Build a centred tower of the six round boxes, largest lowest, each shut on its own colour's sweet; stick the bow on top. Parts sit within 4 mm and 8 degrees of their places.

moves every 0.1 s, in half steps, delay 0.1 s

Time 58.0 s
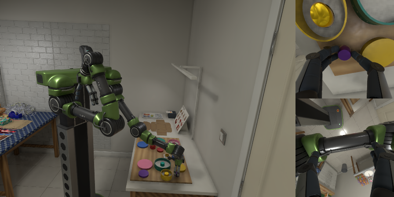C516 R417573483500600500585500447126t500425646i512574647m488574647e457598461 L567728538501600500536500593030t500525646i512479647m488477647e487654566

Li500501499m500505499
Lt500495499
L498494501t500496499i500502499
L496486501
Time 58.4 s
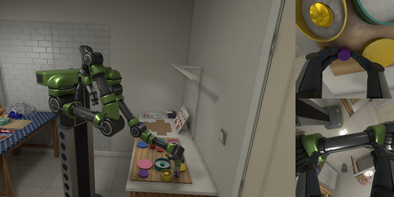C516 R418573483500600500585500447126t500425646i512574647m488574647e457598461 L567728538500600500536500593028t500523645i512478647m488478647e487654566

L495470508
L490452519
L478440546
L463434575
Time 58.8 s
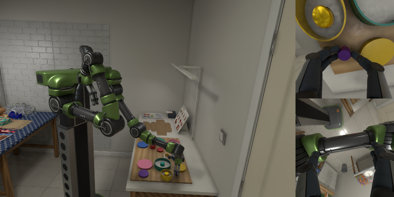C516 R418573483500600500585500447126t500425646i512574647m488574647e457598461 L567725539500600500536500593028t500524645i512479646m488478647e486656567

L448436610m500505499
L436440636t500495499i500503499
L428450654
L423460662
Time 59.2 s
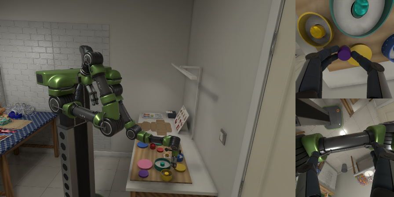C516 R417573483500600500585500447126t500425646i512574647m488574647e457598461 L561716552501600500536500593028t500524645i512479646m488478647e477665576

L421470665
L420476665501500502500
L420480665
L420484667
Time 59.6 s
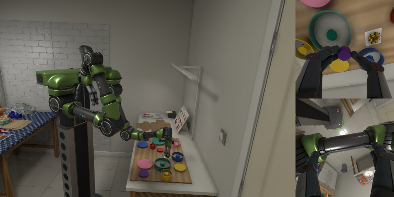C516 R418573483500600500585500447126t500425646i512574647m488574647e457598461 L549711577501600499536500593028t500523645i512479646m488478647e463674589

L420488667
L420490667
L421492665
L420496665
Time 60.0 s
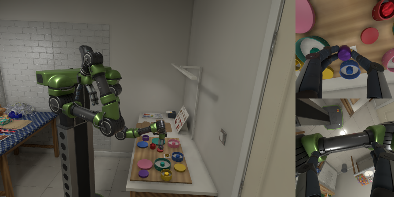C516 R418573483500600500585500447126t500425646i512574647m488574647e457598461 L538709602500600499536501593028t500523645i512479646m488478647e449678597

L420498665
L420502665
L420504665
L421506665
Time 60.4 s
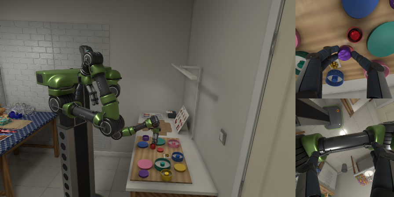C516 R418573483500600500585500447126t500425646i512574647m488574647e457598461 L526708628500600499536501593028t500523645i512479646m488478647e439680600

L422508667
L421512665
L427516656
L432520642
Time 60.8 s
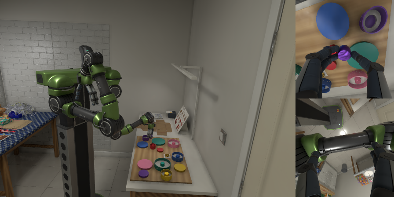C516 R418573483500600500585500447126t500425646i512574647m488574647e457598461 L515710653500600499536501593028t500523645i512479646m488478647e434680600

L446526615
L457530588
L473530554
L485526529
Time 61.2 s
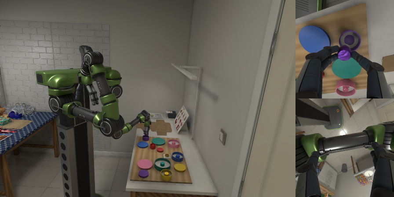C516 R418573483500600500585500447126t500425646i512574647m488574647e457598461 L506714672499600499536501593028t500523645i512479646m488478647e436680602

L491518512
hold
hold
hold
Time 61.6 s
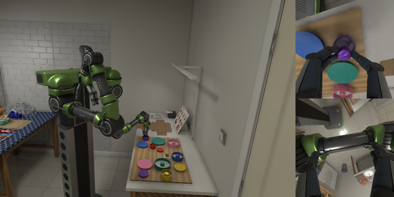C516 R418573483500600500585500447126t500425646i512574647m488574647e457598461 L504717676499600499536501593028t500523645i512479646m488478647e436680603

hold
hold
hold
L499498498
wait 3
L497512499499500496500
L497526499
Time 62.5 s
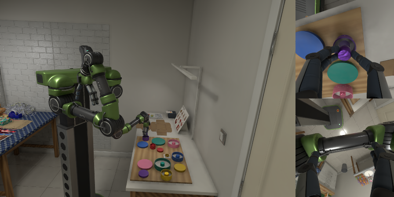C516 R418573483500600500585500447126t500425646i512574647m488574647e457598461 L504717675499600500536501593028t500523645i512479646m488478647e435680602

L496532499497500497500
L497530499
hold
L498510501
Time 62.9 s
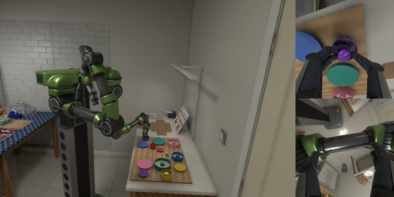C516 R418573483500600500585500447126t500425646i512574647m488574647e457598461 L504722675501600498536501593028t500523645i512479646m488478647e435680602

hold
hold
hold
Lt500496499i500502500m500504499
Lt500499500i500501500m500501500
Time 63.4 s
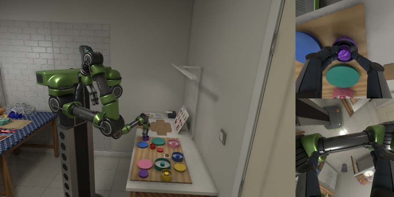C516 R418573483500600500585500447126t500425646i512574647m488574647e457598461 L504723675501600498536501593028t500523645i512479646m488478647e435680602

Lt500501500i500499500m500499500
Lt500502500i500498500m500498500
Lt500503500i500497500m500497500
Li500497500
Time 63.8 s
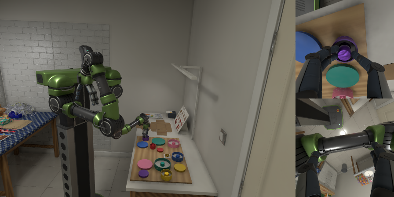C516 R418573483500600500585500447126t500425646i512574647m488574647e457598461 L504723675501600498536501593031t500525646i512477647m488476647e435680602

Lt500502500
hold
Lt500502500
Lm500499500
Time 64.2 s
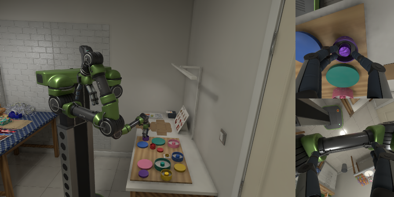C516 R418573483500600500585500447126t500425646i512574647m488574647e457598461 L504723675501600498536501593035t500527645i512475646m488475647e435680602

L497498499
L497490499t500502500m500498500
L501482497
L519470493t500501500
L541462485500502500500t500499500
L566460476502504499500
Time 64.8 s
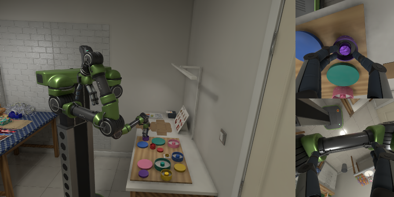C516 R418573483500600500585500447126t500425646i512574647m488574647e457598461 L504721675501600498536501593037t500528645i512475647m488474647e435680602

L585464469502506499500i500499500
L598472465503508501500m500501499
L603480463501508502500
L605490462501508502500
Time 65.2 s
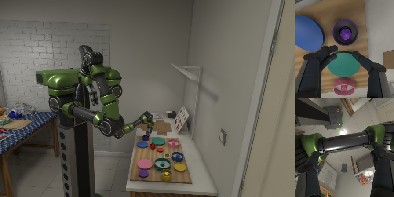C516 R418573483500600500585500447126t500425646i512574647m488574647e457598461 L514716672501600499538501592037t500527645i512474647m488473647e441679606

L603500463500508500500
L588514468
L569528473502506499500
L543532482
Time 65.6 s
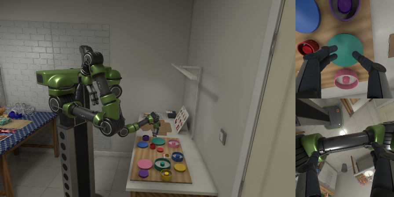C516 R418573483500600500585500447126t500425646i512574647m488574647e457598461 L532715666500600499542501591036t500527645i512474647m488474646e450677609

L522530490
hold
L502510499499500498500
hold
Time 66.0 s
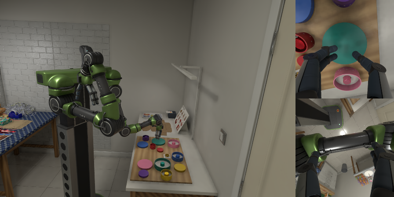C516 R418573483500600500585500447126t500425646i512574647m488574647e457598461 L537719664499600500544500590036t500527645i512474647m488474646e453677610

hold
hold
hold
Lt500504501i500496501m500495501
Lt500523503i500477503m500476503
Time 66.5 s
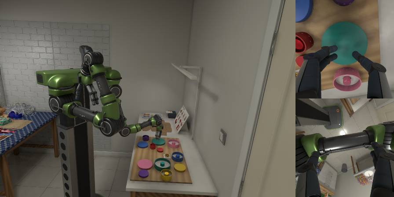C516 R418573483500600500585500447126t500425646i512574647m488574647e457598461 L538721664500600500544500590036t500527645i512474647m488474646e453677610

Lt500551496i500456499m500456499
Lt500565484i500435485m500435485
Lt500552481i500446481m500446481
Lt500530482i500467483m500465482
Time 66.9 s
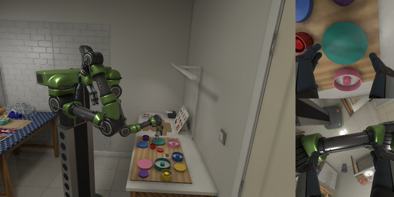C516 R418573483500600500585500447126t500425646i512574647m488574647e457598461 L538721664500600500544500590126t500583640i512422644m488422643e453677610

Lt500513490i500484489m500484489
Lt500505495
Lm500497498
Lt500495503i500505502m500505503
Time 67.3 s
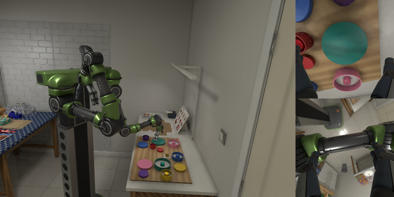C516 R418573483500600500585500447126t500425646i512574647m488574647e457598461 L538721664500600500544500590126t500603627i512398629m488398629e453677610

L496500499t500494504i500506504
Lt500494504i500505503
L496502499t500495504i500506503m500505503
L498504501t500495504m500506503
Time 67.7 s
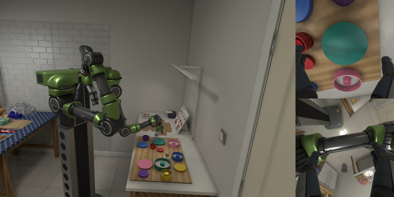C516 R418573483500600500585500447126t500425646i512574647m488574647e457598461 L537721664500600500544500590126t500596631i512403632m488403632e453677610

L498512501t500495503i500505503m500505503
L498518501t500497502i500505504m500505503
L497526499t500493505i500505504m500505504
L496532499t500495504i500505504m500505504
